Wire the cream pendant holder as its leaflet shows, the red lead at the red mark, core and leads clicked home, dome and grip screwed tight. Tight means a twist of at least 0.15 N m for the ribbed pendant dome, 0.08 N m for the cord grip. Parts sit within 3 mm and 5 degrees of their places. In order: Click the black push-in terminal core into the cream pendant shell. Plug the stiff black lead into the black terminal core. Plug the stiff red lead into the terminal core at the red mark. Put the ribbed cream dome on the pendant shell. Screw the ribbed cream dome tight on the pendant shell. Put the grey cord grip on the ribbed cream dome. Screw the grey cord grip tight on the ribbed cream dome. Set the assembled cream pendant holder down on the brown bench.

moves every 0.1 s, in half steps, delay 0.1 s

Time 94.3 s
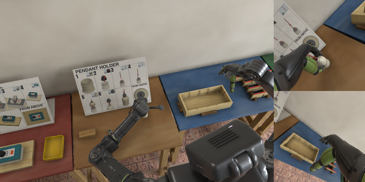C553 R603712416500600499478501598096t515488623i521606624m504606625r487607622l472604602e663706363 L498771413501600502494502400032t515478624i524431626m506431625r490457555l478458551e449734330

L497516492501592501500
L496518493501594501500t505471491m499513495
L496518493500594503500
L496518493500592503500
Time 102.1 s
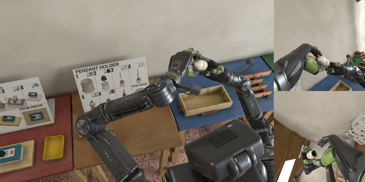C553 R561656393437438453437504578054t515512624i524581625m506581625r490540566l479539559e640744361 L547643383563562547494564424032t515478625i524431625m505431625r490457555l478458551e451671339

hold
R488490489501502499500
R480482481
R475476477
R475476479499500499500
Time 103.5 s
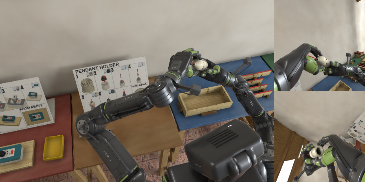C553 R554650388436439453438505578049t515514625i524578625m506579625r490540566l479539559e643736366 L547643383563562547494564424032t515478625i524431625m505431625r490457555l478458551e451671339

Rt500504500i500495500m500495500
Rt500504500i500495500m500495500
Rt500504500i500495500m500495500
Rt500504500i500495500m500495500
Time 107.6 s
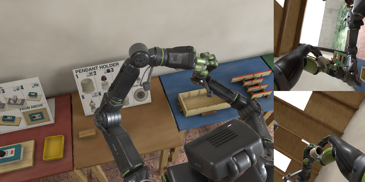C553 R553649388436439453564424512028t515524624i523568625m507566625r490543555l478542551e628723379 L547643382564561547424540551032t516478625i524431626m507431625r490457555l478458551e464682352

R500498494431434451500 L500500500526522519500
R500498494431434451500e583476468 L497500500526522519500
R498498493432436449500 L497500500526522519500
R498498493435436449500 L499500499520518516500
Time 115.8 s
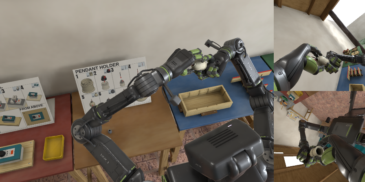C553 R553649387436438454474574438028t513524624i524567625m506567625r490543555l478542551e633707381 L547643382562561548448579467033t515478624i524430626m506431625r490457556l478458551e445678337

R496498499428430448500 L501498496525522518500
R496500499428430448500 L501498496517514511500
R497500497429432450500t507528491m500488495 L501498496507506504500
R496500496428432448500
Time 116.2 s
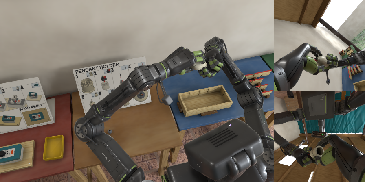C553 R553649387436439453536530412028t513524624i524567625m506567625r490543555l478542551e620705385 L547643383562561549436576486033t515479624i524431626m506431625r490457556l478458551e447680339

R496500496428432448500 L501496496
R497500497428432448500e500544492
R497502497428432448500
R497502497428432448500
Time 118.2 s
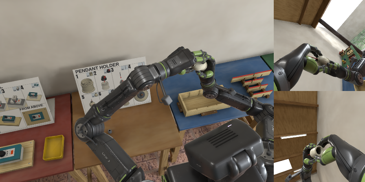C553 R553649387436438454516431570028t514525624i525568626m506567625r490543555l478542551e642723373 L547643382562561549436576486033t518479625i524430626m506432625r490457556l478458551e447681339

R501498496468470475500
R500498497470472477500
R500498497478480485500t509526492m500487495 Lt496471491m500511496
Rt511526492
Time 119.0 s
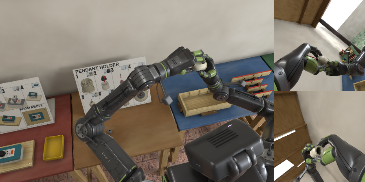C553 R553649387436438454487449585027t511525624i525567625m506567625r490543555l478542551e652718369 L547643382562561549437576485032t519478624i524430626m505432625r490457556l478458551e447681339

R500498497484484488500 Lt493471490
R500498497487486490500
Rt513527491
hold
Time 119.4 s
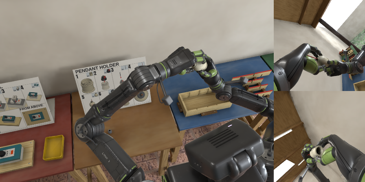C553 R553649387437438453478457587027t512525624i525567625m506567625r490543555l478542551e654716368 L547643382562561549437576485032t518478624i524430626m505432625r490457556l478458551e447680339

R499498499499500499500 Lt492471490m501511495
hold
Rt514527491
Lt496477494i499514497m501509497
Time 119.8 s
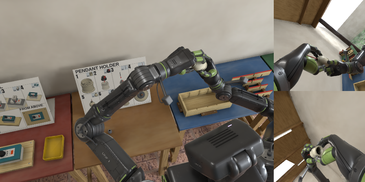C553 R553649387436438454479457588027t512525624i525567625m506567625r490543555l478542551e654716368 L547643382562561549437576485032t518478624i524430626m505432625r490457556l478458551e447681339

Rt515528490i496483494 Lt497491498i500505499m500504499
Lt500501500i500499500m500499500
Lt499503500i499497500m500497500
R500496497 Lt498505500i499497500m500495500
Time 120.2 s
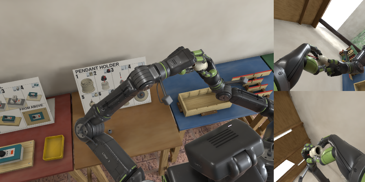C553 R553649387436438454478457587027t520524624i525568625m506564625r490543555l478542551e654716368 L547642383562561549437576485035t519479624i524427626m505431625r490457556l478458551e447681339

R500496497t501528491m500493497 Lt498509500i500492499m501490500r500501502l500501501
Rt496527491m500495498 Lt497506500i500493499m501490500r500502506l501502505
Rt494525493i498483495m500496499 Lt498502500m501495500r500502504l500501504
Rt493519495i498486496m500499499 L500498497499498499500t498499500i500499500r500503504l500501503
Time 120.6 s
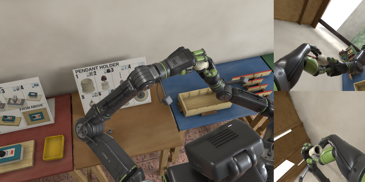C553 R553649387436438454478457588026t526524624i524569625m506562624r490543555l478542551e654716368 L547643382562561549436576486051t517487624i524420625m506421625r490458558l478460552e447681339

Rm500498499 L500498497486486489500i500502500r500502504l501502503
Rm500496498 L498498496471472478500
L498498496465466473500l501501502
R498498496504502501500 L497496494464464471500r500499502l500500501
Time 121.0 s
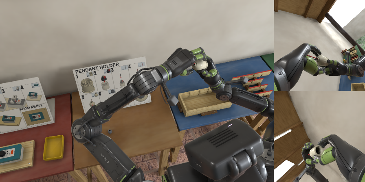C553 R553649387436438454478457588028t519524624i524569626m506565625r490543555l478542551e654716368 L547643382562561549448579467050t515486624i523420625m506420625r490461564l479462557e446678337

R500498497527524518500e472516515 L487486488467468474500e495470482
R500498500552550538500t499519495 L475472479473474480500l500499501e491468475
R497498500565562548500t499520495m500494498 L458458469475476482500
R497498497568566551500t499523493i498484495m500492497 L445448462477478481500l500499501
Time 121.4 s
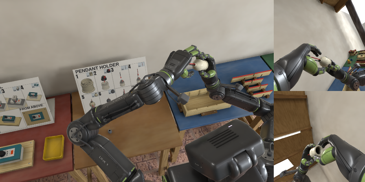C553 R553649387436439454508435575028t518524624i524569625m505565625r490543555l478542551e648719371 L544639380562561549473575440050t515486624i523420625m506420625r490460566l479462559e444672333

R497498494568566551500t500526492i498483495m500491497e419516530 L438440455478478482500
R497498494568564551500t501527491m501490496 L438442452478478485500
R500498494569564549500 L441472466483484492500
R501498496571566550500 L443512487487492502500
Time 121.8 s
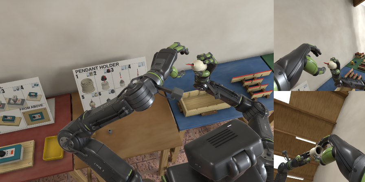C553 R553649387436439454561423519027t516524624i524568625m506565625r490543555l478542551e631724378 L530627370562561549493567426050t515486624i523420625m506420625r490460566l478461559e440664324

R500498500569564552500 L439546503489496509500
R500498500568564551500e454454522 L434564512489494512500
R500498497568564548500 L432572513489494512500
R503496494569564549500 L434574512488494513500
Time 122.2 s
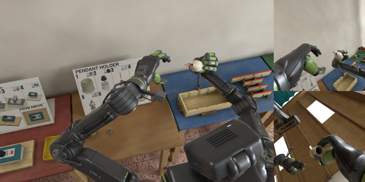C553 R553649387436438454576458450027t516525624i525568625m506565625r490543555l478542551e618717383 L516639372556569546493560420050t515486624i523420625m506420625r490460566l478461559e433671317

R503496497569564549500 L434574512488494513500
R503496497569564549500 L434574512488494513500
R503496497569566549500 L435576513488494513500e476538450
R503498497568566548500 L438578513486494512500e480532448
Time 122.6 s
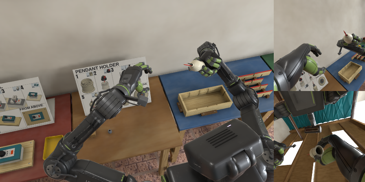C553 R552649387436439454551512415027t516525624i525568625m506566625r490543555l478542551e616708385 L502654374549576542492552415050t515486624i523420625m506420625r490460566l478461559e426681307

R504498498568564548500 L444580513486492512500
R504498498569564549500 L447584513488492513500
R504498498569566549500 L448586511488494513500
R504498498568566551500e570520475 L451588511488494513500
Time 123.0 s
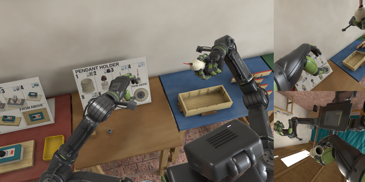C553 R552649387436439454494564424027t516525624i525568625m506566625r490543555l478542551e626705384 L489672377540584537492543410050t515486624i523420625m506420625r490460566l478461559e423688296

R504498498568566551500 L455590510488494513500
R503498497569566549500 L459592508488494510500
R501498499569566549500 L462594508488494510500
R501500499566564549500 L462594508488492513500
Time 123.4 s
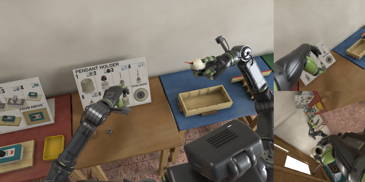C553 R553649387436439453436576489027t516525624i525568625m506566625r490543555l478542551e640712378 L477695379530591529493532406050t515486624i523420625m506420625r490460566l478461559e421694288

R501500499566564549500 L461592510488492513500
R503498497566566549500 L461592510489494512500
R503498497568566551500 L461594510489494512500
R503498497565562548500 L462594508489494512500
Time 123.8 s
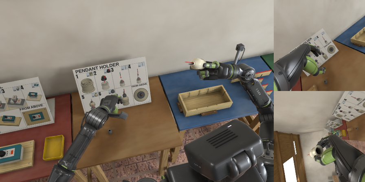C553 R553649387436439454425536556027t516525624i525568625m506566625r490543555l478542551e646724370 L468716382520595522495523403050t515486624i523420625m506420625r490460566l478461559e421697284

R503498497542540531500 L462596508486494512500
R503498497 L462594508486492512500
R503498497500502503500t502524493m500491497 L463594509489492512500e500508511
R503500497t501518495i497487496m500494498 L463594509489494512500
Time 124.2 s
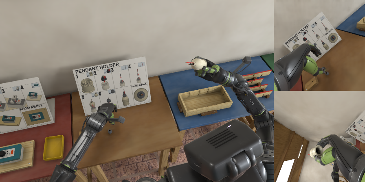C553 R553649387436439454438506578027t516525624i525568625m506566625r490543555l478542551e644733367 L459737383512599513499513401050t515486624i523420625m506420625r490460566l478461559e421700284

R503500497500500500500 L463594509488494513500
L465594508489494512500
L468586508490494510500
L473580505492496509500
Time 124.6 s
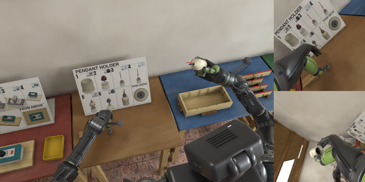C553 R553649387436439454438506578028t515524624i524568625m506566625r490543555l478542551e645733366 L450759385503600504503504400050t515486624i523420625m506420625r490460566l478461559e422704288

L486562503496498507500
L494548500
L499524499
L500506497
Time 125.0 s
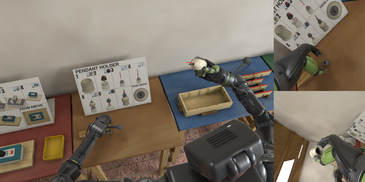C553 R553649387436439454438507578028t515524624i524568625m506566625r490543555l478542551e645733367 L447772386499600501504501400050t515486624i523420625m506420625r490460566l478461559e422708291

hold
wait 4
R504498498 L504496501
hold
R504498498 L503496500
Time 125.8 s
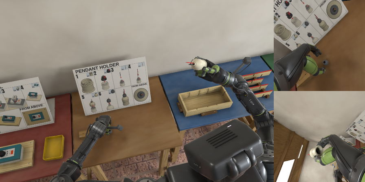C553 R553649387436439454438507578028t515524624i524568625m506566625r490543555l478542551e645733366 L446772386499600501504501400050t515486624i523420625m506420625r490460566l478461559e422708291

hold
hold
Lt500495500i500505500m500505500
hold
Li500505500m500505500
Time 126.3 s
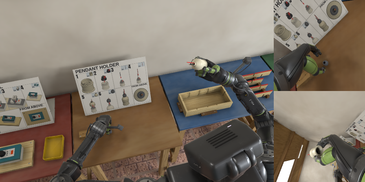C553 R553649387436439454438507578028t515524624i524568625m506566625r490543555l478542551e645733366 L447772386499600501504501400045t515483624i523423625m506423625r490460566l478461559e423708291

Lt500496500i500505500m500505500
Lt500499500i500501500m500501500
Lt500490498i500505499m500505499r500500499l500500499
Lt500497500i500502500m500502500r500500501l501500500
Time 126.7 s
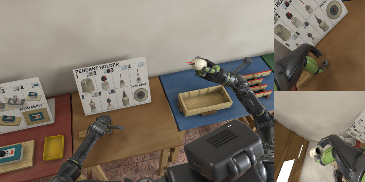C553 R553649387436439454438507578028t515524624i524568625m506566625r490543555l478542551e645733366 L447772386499600501504501400037t515479624i523428625m506427625r490460566l478461559e423708291

Lt501490498i500506499m500506499r500500498l501500499
L503500497t500503501i500499501m500499501r500500501l500500501
L506514494499498499500
L507532490l500500501
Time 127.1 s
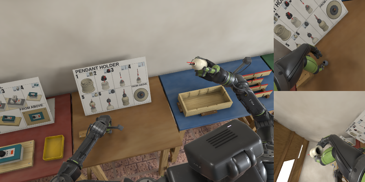C553 R553649387436439454438507578028t515524624i524568625m506566625r490543555l478542551e645733366 L447772386499600501504501400028t516474624i523431625m506431625r490460565l479461559e423708291

L504534493499498499500i500499500m500499500
L504528496
L504514498
L501504499
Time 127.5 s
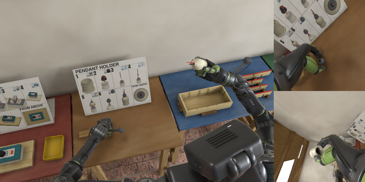C553 R553649387436439454438507578028t515524624i524568625m506566625r490543555l478542551e645733366 L448779385500600500505500400033t515477624i523429626m506429625r490460566l479461560e423710292

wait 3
Lt499500500
hold
L500500497
hold
hold
Lt499495500i500506500m500505500
hold
Lt500494500i500506500m500505500
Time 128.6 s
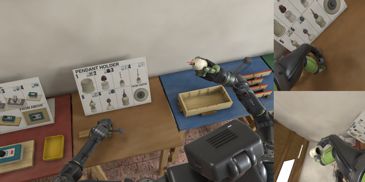C553 R553649387436439454438506578028t515524624i524568625m506566625r490543555l478542551e645734366 L448779385500600500506500400030t515476625i524432626m506431625r490460566l479461560e423711292

L500500500t500494500i500506500m500505500
Lt500494500i500506500m500505500
Lt500494500i500506500m500505500
Lt500493500i500506500m500505500
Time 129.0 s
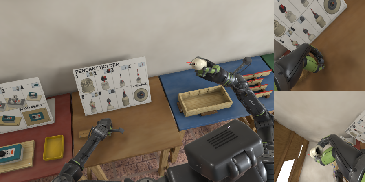C553 R553649387436439454438506578028t515524624i524568625m506566625r490543555l478542551e644734366 L447779385500600500506500400019t515472625i524439626m506438625r490460566l479461560e423711292

Lt500497499i500502500m500506500
Lt500493498i500503499m500502499
Lt500487497i499505498m500503498r500500498l500500499
Lt501481495i499507497m500505497r500500497l501500497
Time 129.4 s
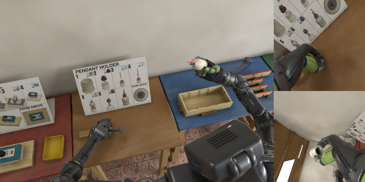C553 R553649387436439454438507578028t515524624i524568625m506566625r490543555l478542551e644734366 L447779385500600500506500400016t515472625i524442626m506440626r490460566l479461560e423711292

Lt501480494i498508497m500506497r500500497
Lt502482494r500500497l501500497
Lt502483495m499507497r500500497
Lr500500497l500500498
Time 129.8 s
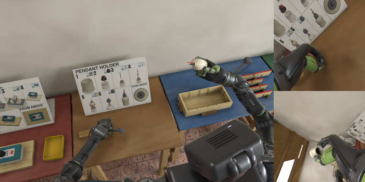C553 R553649387436439454438506578028t515524624i524568625m506566625r490543555l478542551e644734366 L447779385500600500506500400014t515470625i524442626m507440625r490460562l479461556e423711292

Lr500500497l500500498
Rt500518495
L501492499r500499497l500499498
L503472500
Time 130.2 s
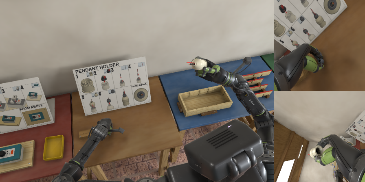C553 R553649387436439454438506578028t515524624i524568625m506566625r490543555l478542551e644734366 L447779385500600500505500400014t515470625i524442626m506440625r490460559l479461554e423711292

L508444500503498494500
L517422500507496487500r499499499l500499498
L523406502509492481500
L527398501511490477500
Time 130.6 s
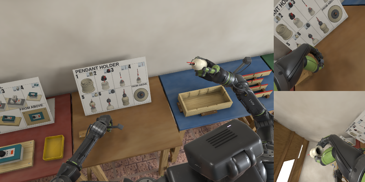C553 R553649387436439454438506578028t514524624i524568625m506566625r490543555l478542551e645733366 L450767385507600503508502400014t515470625i524442626m506440625r490459557l479459552e422708290

L530396501511488474500t503483495r500499499l500499500
Rt503519496 L531394502512488473500
L531396502512488473500
L531398502512488473500e497476489
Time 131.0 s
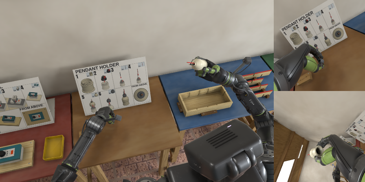C553 R553649387436439454438506578028t514524624i524568625m506566625r490543555l478542551e645734366 L456747386522597512517508402014t515470625i524442626m506440625r490458556l478458551e421703285

L531396502512488473500
L533396501512490473500
L534400499511490474500
L537400496511490477500
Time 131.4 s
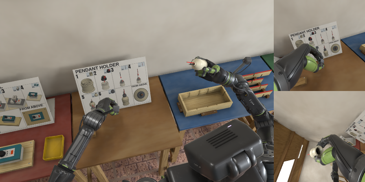C553 R553649387436439454438506578028t515524624i524568625m506566625r490543555l478542551e644734366 L464722387542588525529513405014t515470625i524442626m506440625r490458556l478458551e421699283

L544402492508492480500
L551404487507494484500
L555406483507496487500
L557410480504496490500
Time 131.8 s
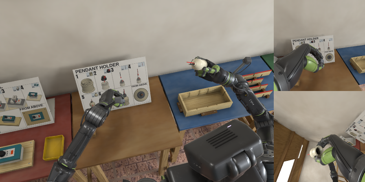C553 R553649387436439454438507578028t515524624i524568625m506566625r490543555l478542551e644734366 L474701386551579533536515408014t515470625i524442626m506440625r490458556l478458551e421697286

L560410477503496491500
L560410477504498493500e508470549
L562410476504498493500e510464551
L562412476503498491500e516458556
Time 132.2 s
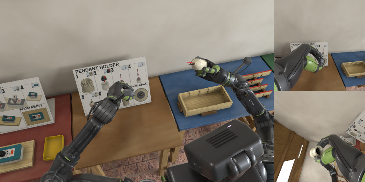C553 R553649387436439454438506578028t515524624i524568625m506566625r490543555l478542551e644734366 L486682382555575536539515409014t515470625i524442626m506440625r490458556l478458551e422692295

L560412477503498491500
L560412477504496493500
L562412476504496493500
L562412476504498493500
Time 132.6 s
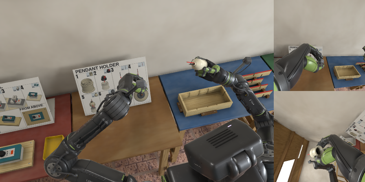C553 R553649387436439454438507578028t515524624i524568625m506566625r490543555l478542551e644734366 L499663377558571540543515411014t515470625i524442626m506440625r490458556l478458551e427682308

L560412474504498493500
L560412474503498494500
L562412476503496491500e550424528
L563412477503496491500
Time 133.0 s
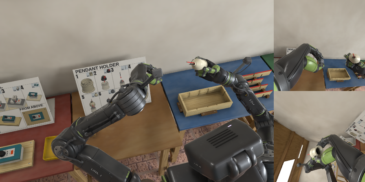C553 R553649387436439454438506578028t515524624i524568625m506566625r490543555l478542551e644734366 L512644372561567542545514412014t515470625i524442626m506440625r490458556l478458551e436667318

L562418479504498493500t501484496i498509497r500499499
Rt503519495 L559428481504498493500
L551450490
L542482502503498497500
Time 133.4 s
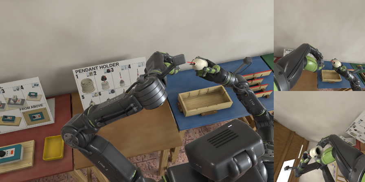C553 R553649387436439454438506578028t515524624i524568625m506566625r490543555l478542551e644734366 L526627368564562545548514413014t515470625i523441626m506440625r490457556l478458551e448652322

L529504508
L513506504
hold
hold
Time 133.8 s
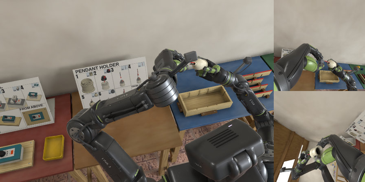C553 R553649387436439454438507578028t515524624i524568625m506566625r490543555l478542551e644734366 L531627370564562546549514414014t515470625i523441626m506440625r490457556l478458551e452649325

L498498496
hold
hold
L504500501503498497500
L510502507506498494500
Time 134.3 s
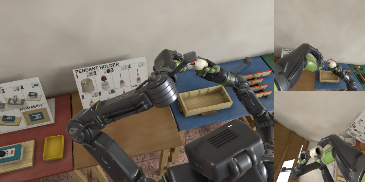C553 R553649387436439454438506578028t515524624i524568625m506566625r490543555l478542551e644733366 L531627370564561546549514414014t515470625i523441626m506440625r490457556l478458551e452649325

L514506508506500494500
L516512509
L519516509
L519514509
